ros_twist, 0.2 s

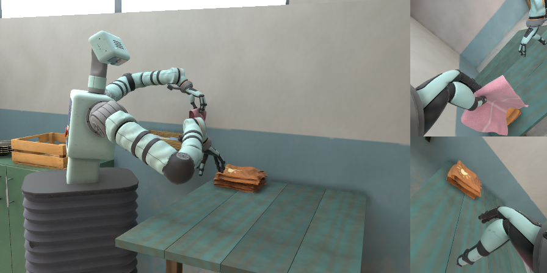R 443 -176 952, 0 0 -100, 94 33 0, 81, tips 13 -10 103, 18 89 104, 4 88 105. L 507 156 1154, 12 -13 -98, -68 71 -18, 0, tips 13 -34 103, 17 -47 105, 4 -47 104. Base. Camera -89 -1499 1324, 35 92 -16, 94 -35 3

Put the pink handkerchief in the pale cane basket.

right_twist: {linear: {x: 0.000, y: 0.000, z: 0.000}, angular: {x: 0.00, y: 0.00, z: 0.00}}
right_gripper: {position: 0.081}
right_thumb: {thumb_x: 0.000, thumb_y: 0.000, thumb_z: 0.000}
right_index: {index_x: 0.000, index_y: 0.000, index_z: 0.000}
right_middle: {middle_x: 0.000, middle_y: 0.000, middle_z: 0.000}
left_twist: {linear: {x: 0.000, y: 0.000, z: 0.000}, angular: {x: 0.00, y: 0.00, z: 0.00}}
left_gripper: {position: 0.000}
left_thumb: {thumb_x: 0.000, thumb_y: 0.000, thumb_z: 0.000}
left_index: {index_x: 0.000, index_y: 0.000, index_z: 0.000}
left_middle: {middle_x: 0.000, middle_y: 0.000, middle_z: 0.000}
cmd_vel: {linear: {x: 0.000, y: 0.000}, angular: {z: 0.00}}
